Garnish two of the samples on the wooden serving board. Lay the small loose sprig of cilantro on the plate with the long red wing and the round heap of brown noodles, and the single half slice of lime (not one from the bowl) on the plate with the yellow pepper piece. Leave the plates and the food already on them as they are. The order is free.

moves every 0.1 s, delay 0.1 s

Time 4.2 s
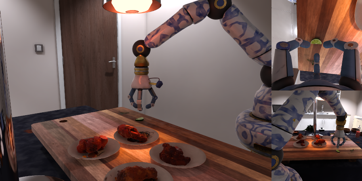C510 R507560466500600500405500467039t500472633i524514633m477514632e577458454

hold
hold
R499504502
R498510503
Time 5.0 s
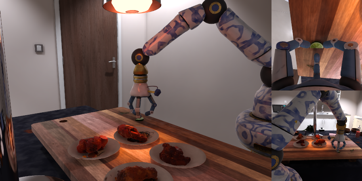C510 R506570468500600500405500469039t500472633i524514633m477514632e573463455

R500512500
R500507500
R500505500
hold
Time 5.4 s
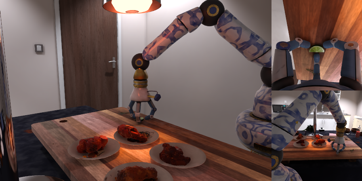C510 R506572468500600500405500469039t500472632i524514632m477514632e572464456

hold
R500502500t500500501m499500502
R500501500t500502501i498499501m501499501
Rt500505501i496498501m503498501
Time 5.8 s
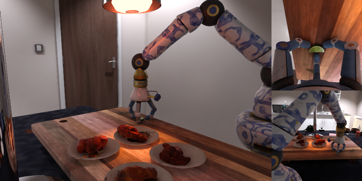C510 R506572468500600500405500469038t500473632i524513632m477513632e572464456

R500501500m504498501
Rt500504500i496498500
Rt500503500i496498500m504498500
Rt500503500i496498500m504498500
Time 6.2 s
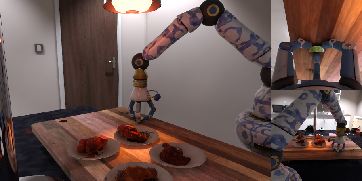C510 R506572468500600500405500469029t500478632i519511632m481511632e572464456

Rt500503500i496498500m504498500
Rt500503500i496498500m504498500
Rt500498500i500500501m500500501
Rt500500499i499499499m501499499
hold
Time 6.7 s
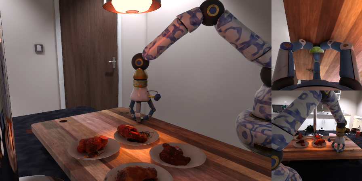C510 R506572468500600500405500469023t500479632i516509632m483510632e572464456

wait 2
R500496499
R500490498500499500500
R497481496500495501500
R495475492499491501500
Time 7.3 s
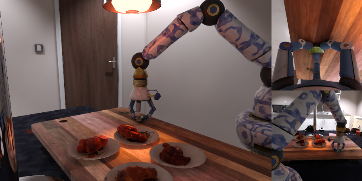C510 R506570467500600500405500468023t500479632i516509632m483509632e573462455

R491475485499486501500
R488478480499482501500
R486485477499481501500
R486491476499481502500
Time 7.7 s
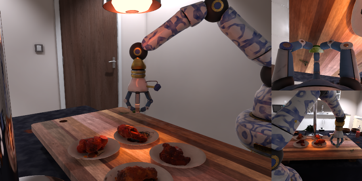C510 R501560460498600499415498448023t500479632i516509632m483509632e574460454

R486495476499481502500
R486497477500481502500
R487499479500481502500
R487500479499481502500m502500500
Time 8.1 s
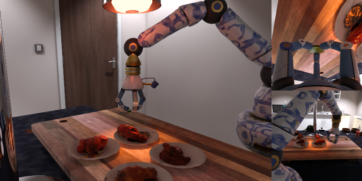C510 R495558450497600497433496426023t500479632i516509632m483509632e572463452

R487499480499481502500i498500500
R488500479499481503500
R488500479500481503500
R488500480500481503500
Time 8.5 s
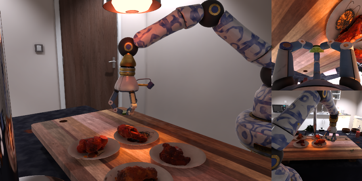C510 R490558442494600495456493410023t500480632i516510632m483510632e569466450

R488500479500481502500
R488499479500481503500
R487500479500482503500
R487500479500482503500
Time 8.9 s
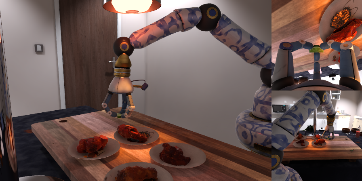C510 R485558433493600494483493402023t500480632i516510632m483510632e565471448

R487500478500481503500
R486500477500481503500
R485500476501481503500
R484501473501481503500m502499499
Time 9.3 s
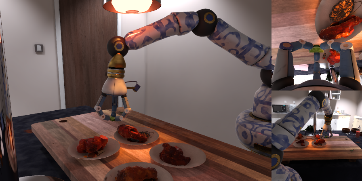C510 R479558423491599492511493401023t500480632i516510632m483510632e561477444

R483501472501482503500
R483502472500484503500
R486503478500488503500i498499499
R491503485500493502500t500500501
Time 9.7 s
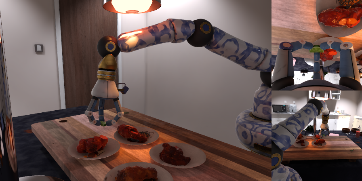C510 R472558412490599491536495407023t500480632i516510632m483510632e556487438

R496501492500497501500
hold
hold
Rt500501499
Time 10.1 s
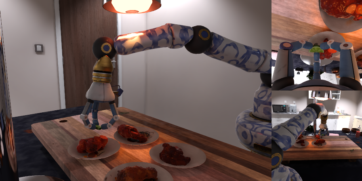C510 R470559409489599491540496408023t500479633i516509632m483510632e555489436

R500501500i499500499
R500503501
R500507501
R500511501
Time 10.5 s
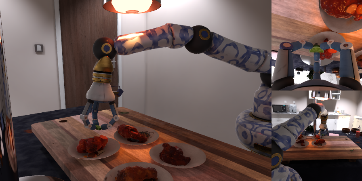C510 R470560409489599491540496408023t500480632i516509632m483510632e555490436

R500514501
R500514501
R501511501
R501508500
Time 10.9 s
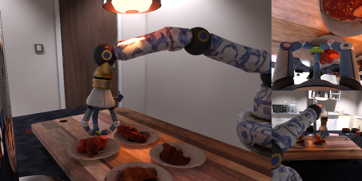C510 R470565409489599491540496408023t500480632i516510632m483510632e555491437

R500505500m501499499
Ri499500500m501500500
Rt500499500i501500500m499500500
Rt500498500i501501500m499501500
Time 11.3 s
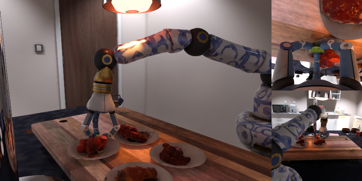C510 R470567409489599491540496408023t500480632i516510632m483510632e554492437

Rt500497500i502501500m498501500
Rt500497500i503502500m498502500
Rt500497500i504502500m496502500
hold
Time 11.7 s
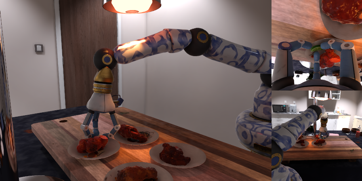C510 R470567409489599491540496408029t500476632i519511632m481511632e554491437

hold
hold
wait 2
R500494503
R501488507500501500500t500498500i503502500m498502500
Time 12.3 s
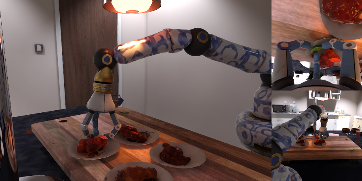C510 R470567409489599491540496408034t500475632i521512632m478512632e555491437

R503484519500505499500t500497500m497502500
R505484532500509498500
R506488544500513497500
R507493551500516497500
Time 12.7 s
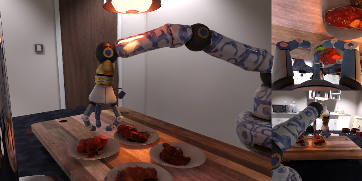C510 R472561419489599491531495405040t500472632i524514632m476514632e557485444

R507497552500518497500
R507498549500518496500
R507499546501519496500e503498521
R506500544501519496500e503500519
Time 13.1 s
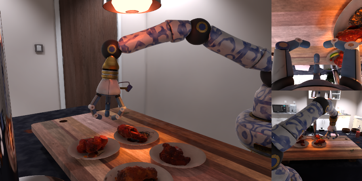C510 R475559441492600494505494400040t500472632i524514632m476514632e559481453

R506500544501519497500
R506500544501519497500
R507500546501519497500
R507500547501519497500
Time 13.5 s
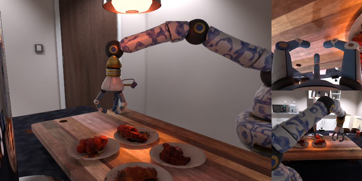C510 R477560460495600496476495403040t500472632i524514632m476514632e560481460

R507500549501518497500
R507500551502518497500
R507500548502515498500
R506500541501511499500
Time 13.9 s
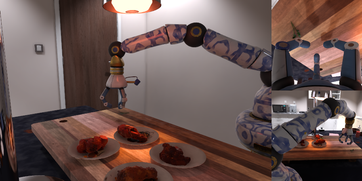C510 R481560481499600499451498413040t500472632i524514632m476514632e561484468

R504500530501507499500
R502500518501504499500
R501501508
hold
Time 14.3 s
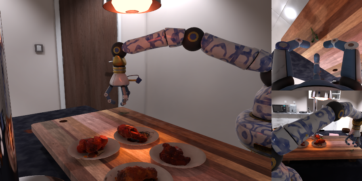C510 R482560492500600500443500418040t500472632i524514632m476514632e560488471

hold
hold
hold
R501505499
R501511499
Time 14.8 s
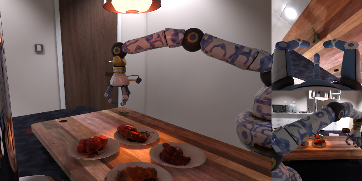C510 R482561492500600500444500417040t500472632i524514632m476514632e560487471

R501518499
R501522499
R501521499
R501517500
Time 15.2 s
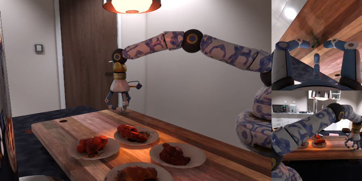C510 R483569492500600500444500417040t500472632i524514632m476514632e560489471

R501512500
R500507500
R500503500
Rt500500501
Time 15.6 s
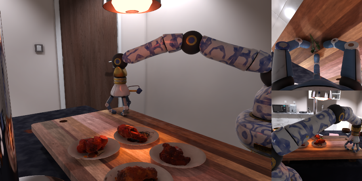C510 R483572492500600500444500417040t500472632i524514632m476514632e559490472

Ri500500501m500500501
R500502500t500504501i498499501m502499501
Rt500505501i496498501m504498501
hold
Rt500503500i496498500m504498500
Rt500502500i496497500m504497500
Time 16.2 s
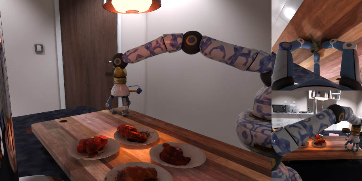C510 R483572492500600500444500417031t500477632i520512632m479512632e559490472

Rt500502500i496497500m504497500
Rt500503501i496498501m504498501
Ri496498501m504498501
Rt500503501i496498501m504498501
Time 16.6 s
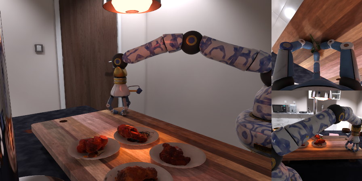C510 R483572492500600500444500417022t500480632i516509632m484509632e559490472

Rt500504500i496498500m504498500
Rt500499500i499499500m501499500
Rt500500499i498499498m502499498
hold
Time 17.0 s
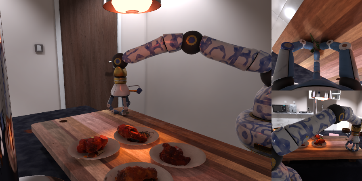C510 R483572492500600500444500417020t500480632i515508633m485508633e559490472

hold
hold
R500497500
R501492499
R502483494500497500500
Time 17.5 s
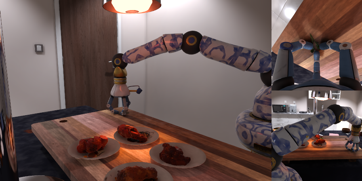C510 R483571492500600500444500417020t500480632i514509632m485509632e560489472

R505477488500493500500
R509477479500489500500
R512479470500486499500m501499500
R515484464500484499500
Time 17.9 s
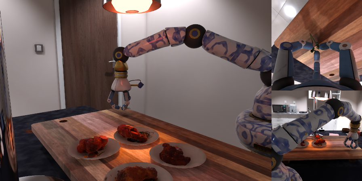C510 R486563485500600500454500411020t500480632i514509632m486509632e564479468

R515490462500482499500
R515495463499481499500
R515498465499481500500
R514499467499482500500i499498500
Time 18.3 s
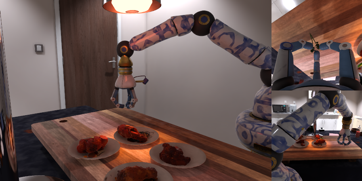C510 R492559470500600500479500402019t500480632i514509632m486508632e569469463

R514499467500482499500
R513500467500481499500
R513500469500481499500t500501499
R513500469499481499500
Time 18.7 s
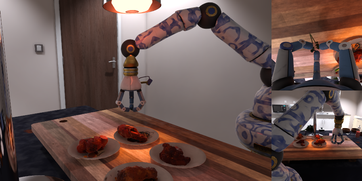C510 R497559456501600501506501400019t500480632i514508632m486508632e572464459

R513500469499481500500
R513500468499482500500m500499499
R514499467500482499500
R514500466500481499500
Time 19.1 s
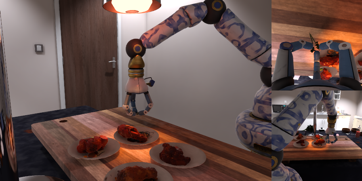C510 R503559442501600500533500406019t500480632i514508632m486508632e574461455

R514499464499481500500
R516499462499482500500
R517500460500482499500
R516500461500484499500e501498491
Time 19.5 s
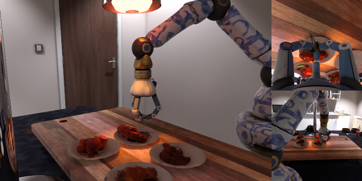C510 R509559427501600500557500418019t500480632i514508632m486508632e576458450

R514500464499487500500
R511500474499492500500
R507499484499495500500
R503500493
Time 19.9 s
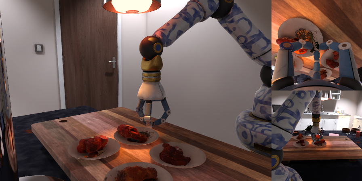C510 R515559413501600500570499429019t500480632i514508632m486508632e577458447

hold
hold
hold
R500503501
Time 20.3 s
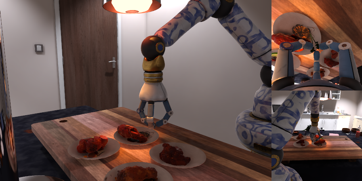C510 R515559412501600500571499430019t500480632i514508632m486508632e576458447

R500507500
R500511500
R500513500
R500513500
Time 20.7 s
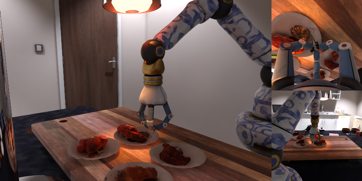C510 R515563412502600500571499430019t500480632i514508632m486508632e575459447

R501511500
R501507500
R500504500t500501500m500499500
R500502500i500499500
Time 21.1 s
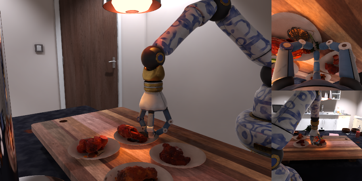C510 R515567412502600500571499430019t500480632i514508632m486508632e573461447

Rt500499500i501500500m499500500
Rt500498500i501501500m499501500
Rt500497500i502502500m498502500
Rt500496500i506504500m496503500
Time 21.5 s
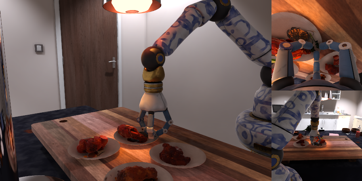C510 R515567412501600500571499430022t500478632i515508632m485509632e573461447

Rt500499500i505503500m496503500
hold
hold
hold
R500494500
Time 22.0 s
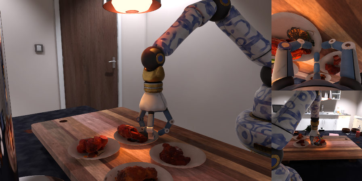C510 R515567412501600500571499430030t500477632i520511633m481511632e573461447

R501486500
R505474499m499500501
R511466498t500497501i502501500m497501501
R524463496t500492501i507504500m493504501
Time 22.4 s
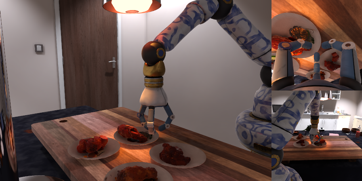C510 R517559412501600500571499430030t500477632i520511633m480511632e579456447

R537465494t500489504i512507505m489507505
R545470492501500500500t500487509i514508512m486509512
R548475492t500484513i514508513m488507511
R546481492m491505509
